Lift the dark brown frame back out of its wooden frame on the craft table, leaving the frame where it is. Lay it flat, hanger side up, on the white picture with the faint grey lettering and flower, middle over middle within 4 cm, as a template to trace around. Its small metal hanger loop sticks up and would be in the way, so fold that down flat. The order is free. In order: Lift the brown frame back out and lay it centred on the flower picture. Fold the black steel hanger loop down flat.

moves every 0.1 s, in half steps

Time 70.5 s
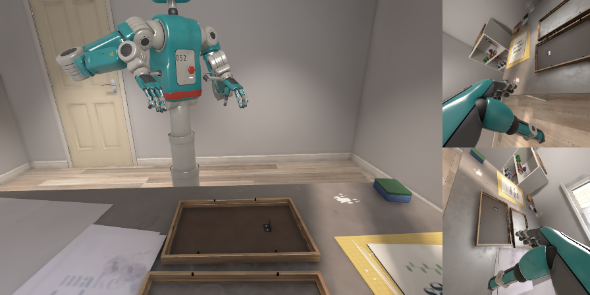C519 R452525409500600500570500429063t510492581i514569582m503570583r492570580l481569568e388493436 L508530444500600500430500572064t510508581i514431582m503430583r492430580l481431568e499522503

R500498503t500501500i500499500m500499500r500499500l500499500 L500498503t500499500i500501500m500501500r500501500l500501500
R514492497499496499500t500505501i500497501r500497500l500498501 L506492494499506499500t500495501i500503501r500503500l500502501
R538482488496490499500t500520503i500489503m500493501r500497500l500498501 L514480480493514496500t500481503i500510503m500507501e531486486
R553476480494486500500t500509502i500495501m500498500 L520472469492520494500t500499500i500501500m500502500e544478482
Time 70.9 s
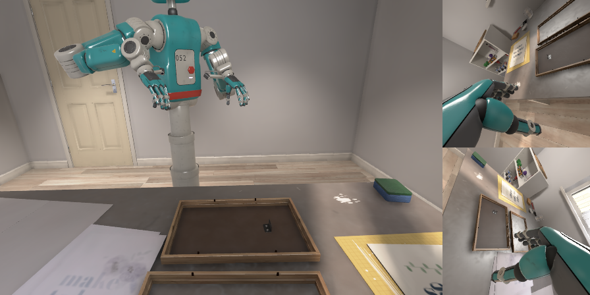C519 R457523407500600499573499432051t510503584i514563584m503566583r492567580l481567569e390491431 L510527441502600497435503576052t510497584i514437584m503434583r492433580l481433568e502520502

R556474474493486501500t500500499i500498499m500496499r500496500l500498501 L523470466492522494500t500501500i500501500m500499500r500503500l500503501e548474481
R556472474492486500500t500498500i500503500m500500499r500496500l500497502e552514461 L523468466490524493500t500493500i500503501m500501500r500503500l500502501e547470482
R560470475493484498500t500494498i500504499m500498500r500498500l500501500e563546476 L523466466490524493500t500501500i500501500m500501500e541470482
R568466476492480497500t500500499i500497500m500495501r500495500l500499501e577548476 L525462462489526494500t500491501i500505501m500504500r500504500l500503502e533470479
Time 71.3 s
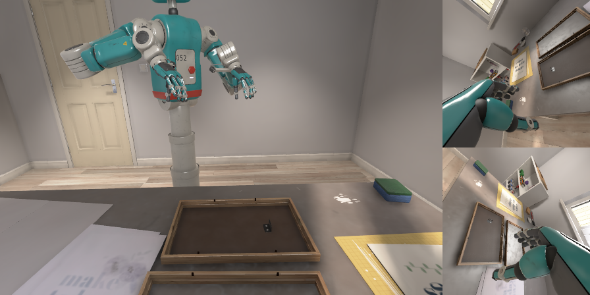C519 R469517401501600494580496440054t510501583i514564583m503564583r492564580l481565569e400492422 L515521433506599490449511586051t510497584i514438584m503435583r492436580l481435569e511515499

R580460467490478498500t500499499i500497500r500496500l500497501 L529458455487532493500t500503499i500500499m500504500
R590456463489476497500t500503500i500497500m500495500r500495500 L533454448485536493500i500503498m500504499r500505500
R594454462489474497500t500504500i500497500m500495500r500496500l500498501 L536452445483536494500i500501498m500504500r500504500l501503501
R591454462490474496500t500509500i500491500m500495500r500495500l500491501 L536452445483536494500t500501499i500503498m500505500r500505500l500504501
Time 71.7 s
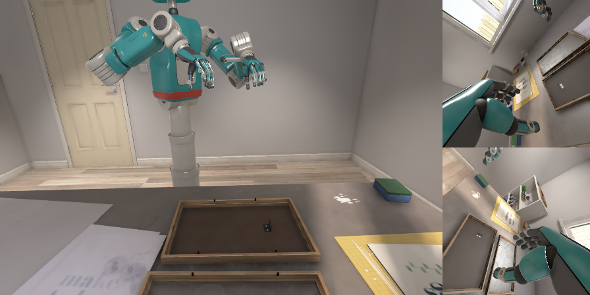C519 R488509392503599487589491456044t510504582i514559583m503557583r492557580l481562571e420497415 L522511421506597478473523594047t510499583i514443583m503440583r492441580l482440571e517508493

R590454463489476494500t500503500m500495500r500495500 L535452447482536495500t500499499m500505500r500504500l500504501
R588456462489476494500t500508500i500491500m500495500r500495500 L535452447483536497500t500492500i500504500m500505500r500505500l500506500e525446468
R588456462489476494500t500503500i500496500m500495500r500495500l500496500 L536450448482536498500t500496500i500504500m500505500r500504500
R587456463492478494500t500509500i500494500m500494500r500495500l500493500 L538452450483534500500t500496500i500505500m500505500r500505500l500505500
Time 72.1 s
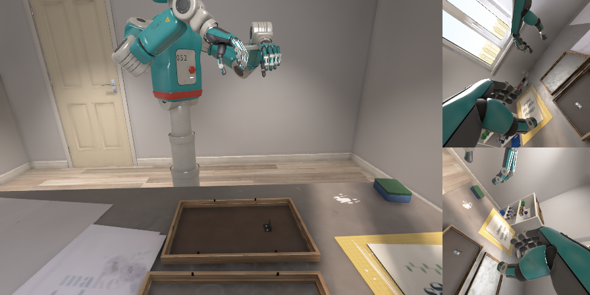C519 R505501384509598482595486471030t510510583i514550583m503551583r492552580l481553572e439491413 L529502410502594467496533594038t510494582i514447583m503446583r492446580l482446572e522497487

R583460465492478494500t500504500i500495500m500494500r500495500 L535454452484534501500t500497500i500505500m500505500r500504500l500503500
R570466469492480494500t500505500r500495500 L528460459486530500500t500496500m500504500r500503500
R540480484t501509498i500494499m500496499 L514476478490516501500t500496500l500501500
Rt500502500i500499500m500499500 L500492497496506501500i500502500
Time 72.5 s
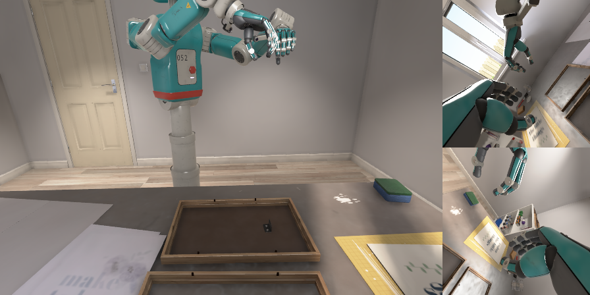C519 R520494377515597479597482485015t510519582i514543583m503545583r492545580l481547572e455480415 L535495400493591458513542590028t510489582i514451583m503451583r492450580l482449572e521485478

Ri500501500 Lt501490498i500505499m500503499
Ri500502500 Lt500498500i500499500m499500500
Li500498500m500499500
hold
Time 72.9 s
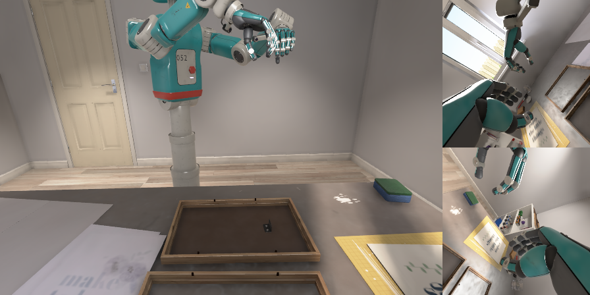C519 R520495377515597479597481485018t510517583i514545583m503545583r492545580l481547572e455480415 L534495400493591458514542590025t510486582i514452583m503451583r492451580l482449572e521485478

hold
R496498510 L496498510
R494498511 L496498513
R493498510
hold
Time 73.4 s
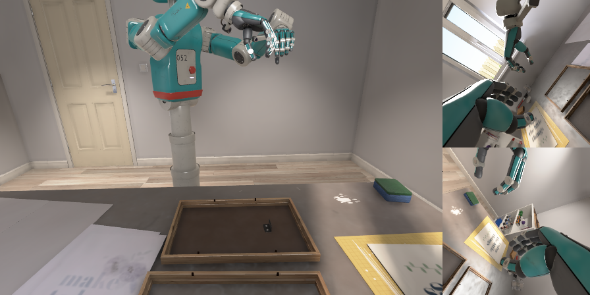C519 R519495377515597479597482485018t510517583i514545583m503545583r492545580l481547572e454480415 L534495401493591458514542590026t510487582i514451583m503451583r492451580l482449572e521486479

hold
hold
R497500506 L497500506
R497506506e510502504 L497506506e497504494
R497514506e510512504 L497514506e497512494
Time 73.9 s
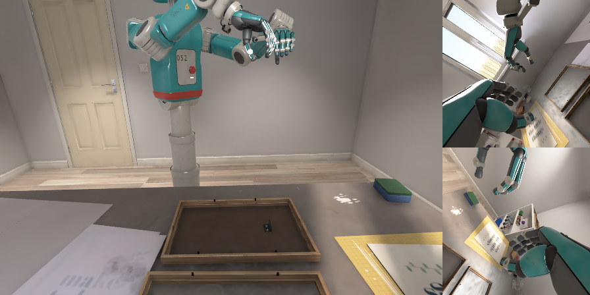C519 R519495377515597479597482484018t510517583i514545583m503545583r492545580l481547572e454481415 L534495401493591458514542590026t510487582i514451583m503451583r492451580l482449572e521486479

R497522506e511520503 L497520506e497522494
R497528506e510528502 L497528506e497528494
R497536506e510536502 L497536506e497536494
R497542506e507542502 L497542506e499542496
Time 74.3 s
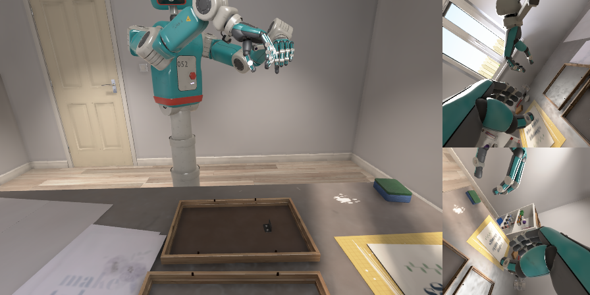C519 R519501377515597479597482484018t510517583i514545583m503545583r492545580l481547572e455488415 L534502401493591458514542590026t510487582i514451583m503451583r492451580l482449572e521493478

R497550506e507546502 L497550506e499546496
R497550506e507546502 L497550506e499546496
R497546506e507544502 L497546506e499544496
R497542506e508540500 L497540506e500542494
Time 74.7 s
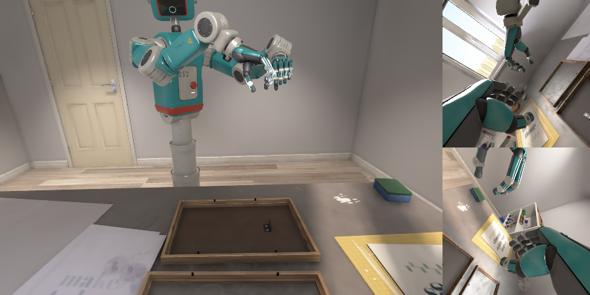C519 R519512377515597479597482484018t510517583i514545583m503545583r492545580l481547572e455499415 L534512401493591458514542590026t510487582i514451583m503451583r492451580l482449572e521504478

R497540506e508540500 L497540506e500540494
R497538506e508538500 L497538506e500538494
R497536506e508536500 L497536506e500536494
R497536506e507534499 L497534506e500536494
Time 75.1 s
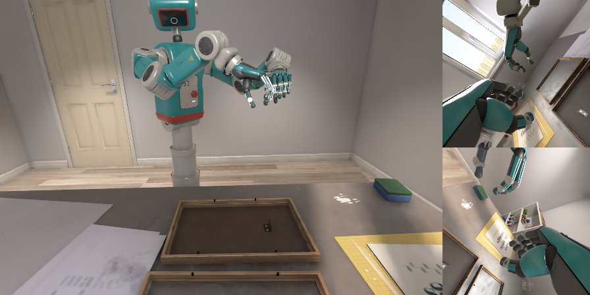C519 R519521377515597479597482484018t510517583i514545583m503545583r492545580l481547572e455508414 L534521401493591458514542590026t510487582i514451583m503451583r492451580l482449572e521513478

R497536506e507534499 L497536506e501536496
R499532504e507534499 L497534506e503534494
R499538504e508538500 L499538504e501538496
R497540506e507540499 L499540504e500540494
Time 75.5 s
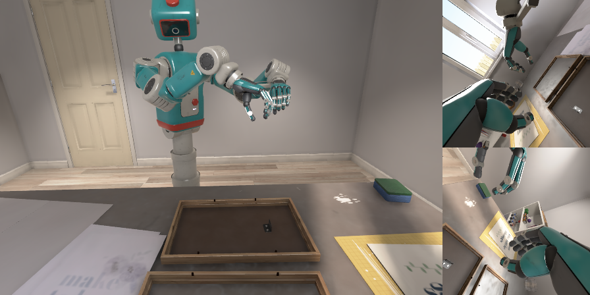C519 R519528377515597479597482484018t510517583i514545583m503545583r492545580l481547572e455517414 L534529401493591458514542590026t510487582i514451583m503451583r492451580l482449572e522522478

R497540506e507540499 L497540506e500540494
R499534504e507536499 L497534506e501536496
R499536504e507536499 L499534504e503536494
R497538506e507538499 L499536504e503538494
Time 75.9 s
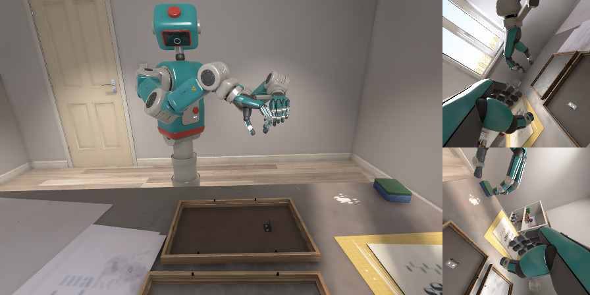C519 R519536377515597479597481484018t510517583i514545583m503545583r492545580l481547572e455526413 L534536401493591458514542590026t510487582i514451583m503451583r492451580l482449572e522531478

R496538504e507540499 L499538504e501540496
R497538503e507538499 L497540506e501540496
R499534504e507536499 L497536506e503538494
R499534504e506536497 L499534504e503536494
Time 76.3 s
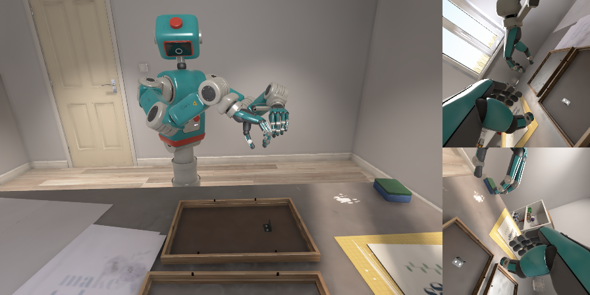C519 R519545377515597479597482484018t510517583i514545583m503545583r492545580l481547572e455535413 L534545401493591458514542590026t510487582i514451583m503451583r492451580l482449572e523540478

R497536506e506538497 L499536504e503538494
R499538504e507538499 L497536503e503538494
R499540504e507540499 L496538504e503540494
R499538504e507540499 L499538504e503540494
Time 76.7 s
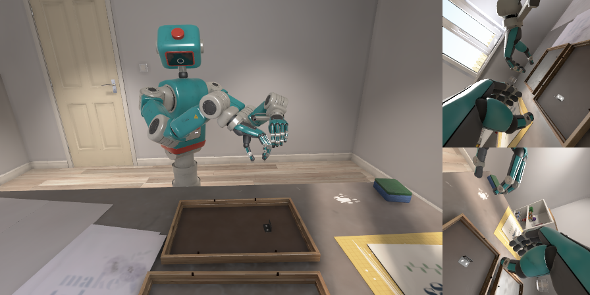C519 R519553377515597479597481484018t510517583i514545583m503545583r492545580l481547572e455544412 L534553401493591458514542590026t510487582i514451583m503451583r492451580l482449572e524549477

R497538506e506540497 L499538504e503542494
R499538504e507540496 L499538504e503542494
R499538504e507540496 L499540504e504542496
R497538503e507542496 L499540504e504542496
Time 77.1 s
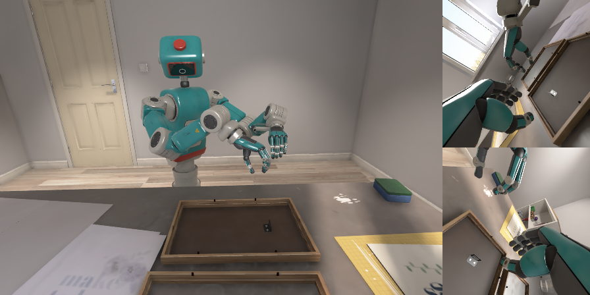C519 R519562377515597479597482484018t510517583i514545583m503545583r492545580l481547572e455553411 L534562401493591458514542590026t510487582i514451583m503451583r492451580l482449572e524559477

R497538503e506544497 L497538506e503542494
R499540504e506544497 L497538506e503542494
R499540504e506542497 L497538503e503542494
R499540504e506542497 L497540503e503542494
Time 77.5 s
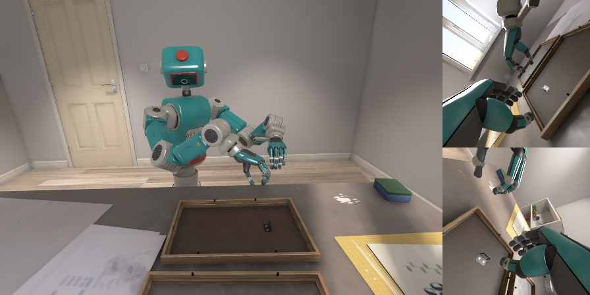C519 R519569377515597479597481485018t510517583i514545583m503545583r492545580l481547572e455563410 L534569401493591458514542590026t510487582i514451583m503451583r492451580l482449572e525568477

R497536503e507540496 L499536504e504540496
R496530504e507538496 L499530504e506538494
R499520504e509532494 L499522504e507532493
R499514504e509520497 L499514504e504520493
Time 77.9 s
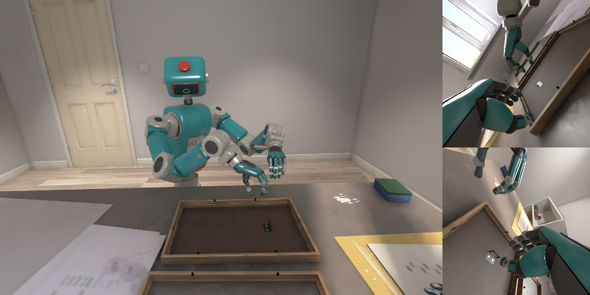C519 R519577377515597479597482484018t510517583i514545583m503545583r492545580l481547572e456571409 L534577401493591458514542590026t510487582i514451583m503451583r492451580l482449572e526577477

Re507508499 Le501508496
hold
hold
hold
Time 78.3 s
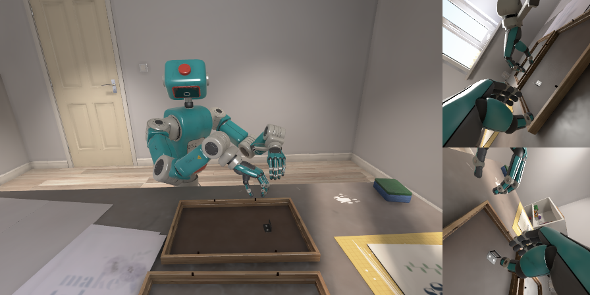C519 R519578378515597479597481484018t510517583i514545583m503545583r492545580l481547572e456573409 L534578401493591458514542590026t510487582i514451583m503451583r492451580l482449572e527578476

Re497492497
Re487480487
R499498504e479470481
Re479466481
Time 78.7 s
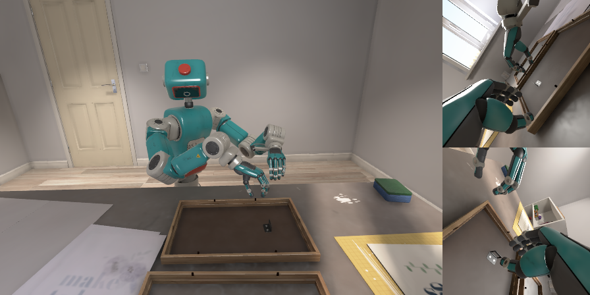C519 R519578378515597479597482485018t510517583i514545583m503545583r492545580l481547572e453569406 L534578401493591458514542590026t510487582i514451583m503451583r492451580l482449572e527578476

Re480464486
Re486466488
Re487464490
Re492462491
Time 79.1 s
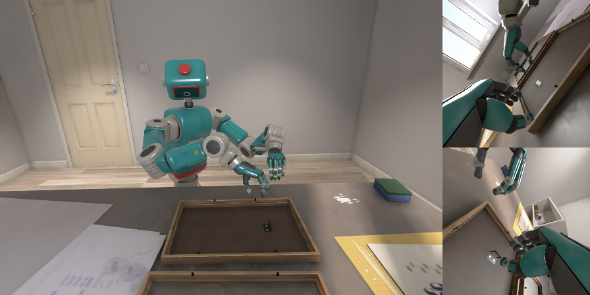C519 R519578378515597479597482484018t510517583i514545583m503545583r492545580l481547572e448562403 L534578401493591458514542590026t510487582i514451583m503451583r492451580l482449572e527578476

R499500504e494462494
R499500504e497468497
Re504478499
hold
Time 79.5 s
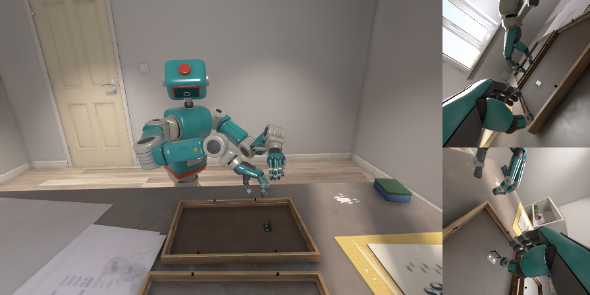C519 R519578377515597479597481484018t510517583i514545583m503545583r492545580l481547572e446555402 L534578401493591458514542590026t510487582i514451583m503451583r492451580l482449572e527578476

hold
hold
R517516480500498500500 L499518484492500500500t500496499i500501500m500501500r500502500l500503500e497498497
R535534458501498501500 L500536469486500500500t501489497i500505499m500502499r500504500l500504500e492502491
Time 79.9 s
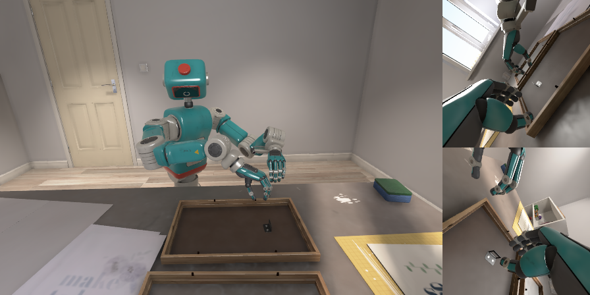C519 R521580374515597479597482485018t510517583i514545583m503545583r492545580l481546572e448555403 L534580398493589455514546588023t510484582i514452583m503451583r492452580l482451572e527578476

R536550457 L502550467486498503500t500496499i500502500m500501500
R526554469 L502554476489498503500t501490497i500506499m500503499
R512548486499500501500 L499548490t500500501i500501500m500500501
R501540499 L497538500t501491498i500506499m500503500
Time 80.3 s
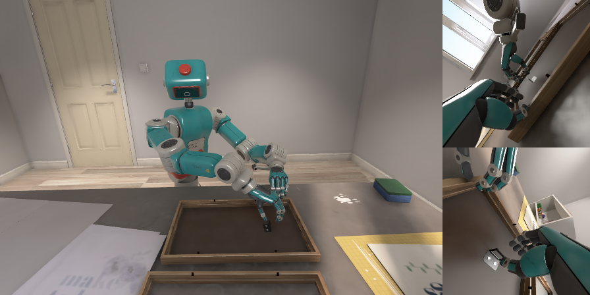C519 R527590368514597480597483485018t510517583i514545583m503545583r492545580l481546572e460559407 L535590394492586449513551585008t511473579i514457582m503453582r492454580l482453572e523581475

R496528504 L497528503t499504502i500500501m500500501
R496520504 L499526501t499516505i500497501m500501500
R496510504 Lt498524507
Lt497530508
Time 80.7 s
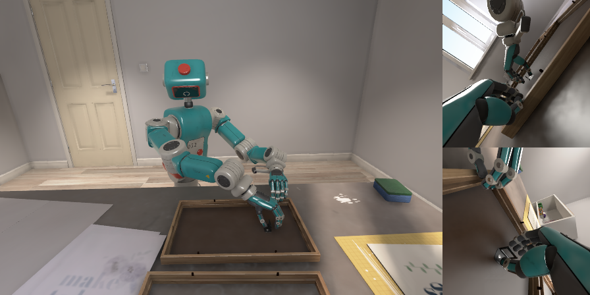C519 R526594368514597479597483485018t510517583i514545583m503545583r492545580l481546572e462561408 L535593394492585449513552585000t512463574i514455583m503454583r492455580l482453572e523582475

Lt497535509
Rt500507500i500494500m500494500r500495500l500495500 L497514503t497522509i500505500m500505500r500505500l500505500
Lt497515508
Rt500507500i500494500m500494500r500495500l501495500 Lt498513508i500506500m500505500r500505500l500505500
Rt500507500i500494500m500494500r500495500l501495500 Lt498514508i500507500m500505500r500505500l500505500
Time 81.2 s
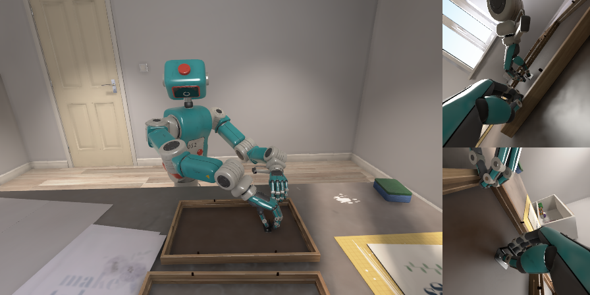C519 R526594368514597480597483485006t510523583i514539583m503539583r492540580l482542572e462561408 L535593394492586449512552585000t512460574i514457584m503459583r492459580l482458572e523582475

R497498503t500506500i500494500m500494500r500495500l500495500 Lt498513508i500508499m500505500r500505500l500505500
Rt500505499i500495499r500494500l500495500 Lt498512508i500511499m500505500r500505500l500505500
Rt501511496i499494497m500497498r500493500l500494500 Lt498512508m500505500r500505500l500505500
Rt502518492i499491496m500496497r500494500l501494500 Lt499511507m500501500
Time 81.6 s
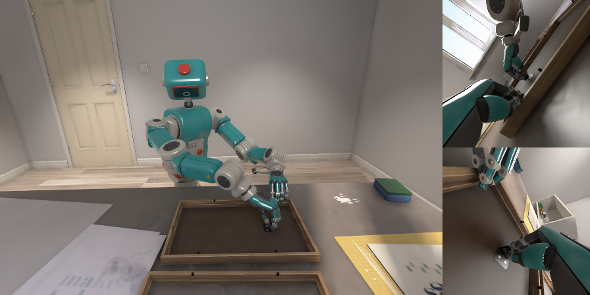C519 R526594368514597480597483485000t510528583i514533582m503535584r492533581l482535572e462561408 L535593394492586449513552585000t511458577i516457585m503464583r492465580l481464572e523582475

Ri499493497m500495497 Lt500506502i498515495m500504498
Rt502518491i500492496m501494496 Lt502497497i497520493m500507497r500505500l501505500
Rt502520489i500491495m501493496l500499500 Lt502497498m501508497r500502499l501503500
Rt503522488i499490495 L499506504t501504503i498511496m501506498r500502499
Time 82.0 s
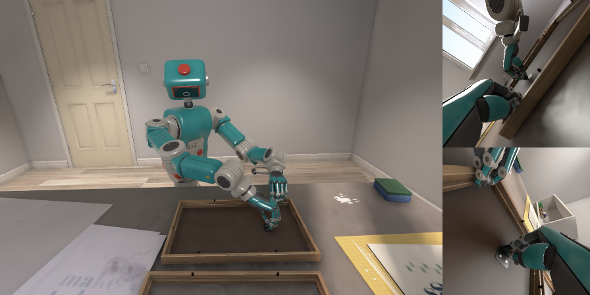C519 R526594368514597480597483485000t510530582i515532582m503535582r492530581l482531572e461562408 L534593393493586449513552585000t509458576i515464584m502465583r491468581l480467573e522582475

Rt503524486i498489494m500492496 Lr501503499l502503499
Ri500488494m500494497 Lr501502499l501502499
Rt505524486
hold
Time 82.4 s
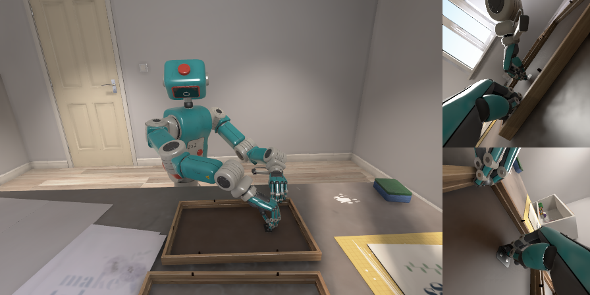C519 R526594368514597480597483485000t509532582i515533582m504535583r492530581l482531572e461562408 L534593393493586449513552585000t509459578i514464584m502466583r492469580l481468572e522582475

Rm499493496 L498506507500500500500t501502501i499511496
L499496504t502500501i499512496
L499482504t502500500m501506497
Rt504521487i498489494m499494496 L498470507504500499500t501502501i497508497m500502498r500498500l500499500
Rt503516492i498491496m499495497 L497462511507500499500t500505502i496502499m500501500l500498500
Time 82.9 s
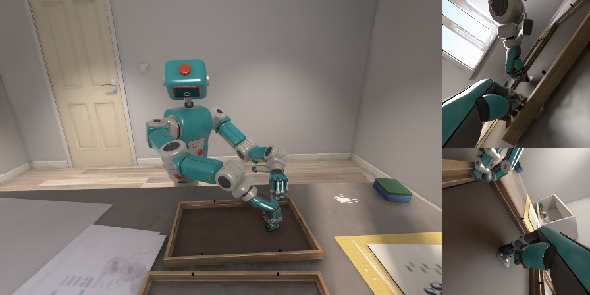C519 R527594367514597480597483485000t509532581i515533582m503535583r492530581l482531572e461561408 L535591393493586450513551585000t510461579i517468582m503468582r492470579l482469572e523581475

L497472511t500520503i497492500m500488500r499485502l499487501
Rt505515492 L497488508t501523503i499484500m500485501r500483501l500482500
Rt505516492 L497496506r500487500
Lt501519503i500487501m500489501r500493499
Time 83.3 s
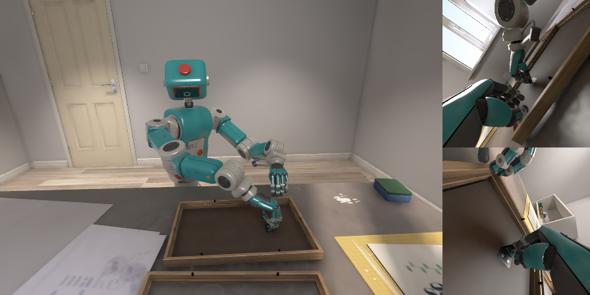C519 R526594367514597480597483485000t507532581i511534583m502536583r492529580l482531572e461561408 L535587394493587452513549586014t510479582i515456583m503455583r492453581l481452572e524580475

Lt500508500l501497500
hold
Ll500499500
hold
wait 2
